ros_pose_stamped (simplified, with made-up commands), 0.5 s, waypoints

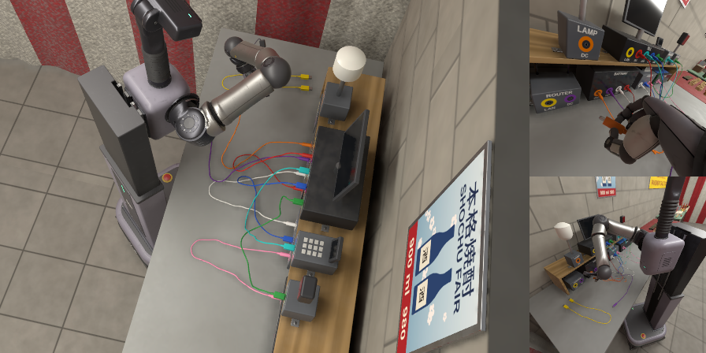R 412 -68 172, 43 -14 -89, -31 -95 0, 1, tips 14 29 90, 16 47 91, 5 38 53, -8 36 46. Base. Camera -329 -879 1816, 30 30 -91, 81 -59 7
pose: {position: {x: 0.4124, y: -0.0684, z: 0.1723}, orientation: {x: 0.961, y: -0.151, z: 0.229, w: 0.038}}
gripper: {position: 0.0009}
thumb: {thumb_x: 0.0142, thumb_y: 0.0289, thumb_z: 0.0898}
index: {index_x: 0.0155, index_y: 0.0470, index_z: 0.0913}
middle: {middle_x: 0.0054, middle_y: 0.0379, middle_z: 0.0525}
ring: {ring_x: -0.0085, ring_y: 0.0362, ring_z: 0.0462}
base: {forward: 0.0000, left: 0.0000, turn_left: 0.000}

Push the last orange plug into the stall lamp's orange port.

pose: {position: {x: 0.4647, y: -0.1630, z: 0.2223}, orientation: {x: 0.884, y: -0.411, z: 0.202, w: 0.095}}
gripper: {position: 0.0003}
thumb: {thumb_x: 0.0184, thumb_y: 0.0519, thumb_z: 0.0744}
index: {index_x: 0.0210, index_y: 0.0250, index_z: 0.0740}
middle: {middle_x: 0.0054, middle_y: 0.0379, middle_z: 0.0526}
ring: {ring_x: -0.0084, ring_y: 0.0357, ring_z: 0.0464}
base: {forward: 0.0001, left: 0.0000, turn_left: 0.000}
